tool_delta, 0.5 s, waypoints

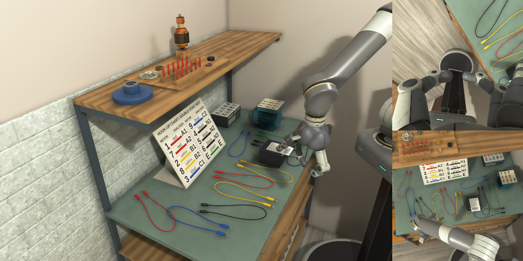R 333 628 810, 0 100 0, -32 0 95, 20, tips 0 -23 158, 30 125 157, 0 20 160, -30 125 157. Base. Camera 910, -3 49 87, 100 6 0

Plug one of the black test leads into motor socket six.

R500500500500500500501t500500500i500500500m500500500r500500500 B499500395
